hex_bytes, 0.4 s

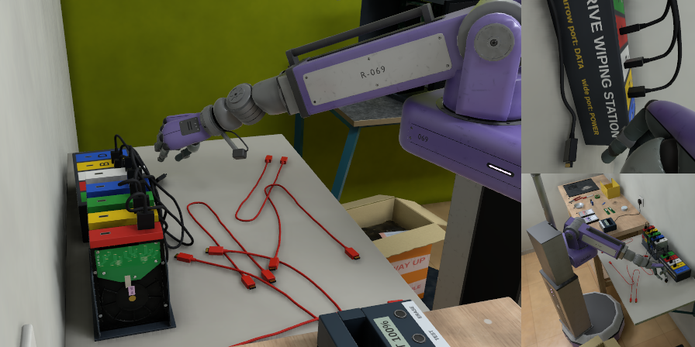R -189 540 1207, -36 74 57, -91 -12 -41, 9, tips 15 28 122, 15 67 123, 7 37 87, -8 32 78, -18 32 70. Base. Camera 604, 1 43 90, 100 -2 0

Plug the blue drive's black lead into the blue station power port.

7F68208118C18A5ADAE7A800800800800800800800800800800800800800800800800800800
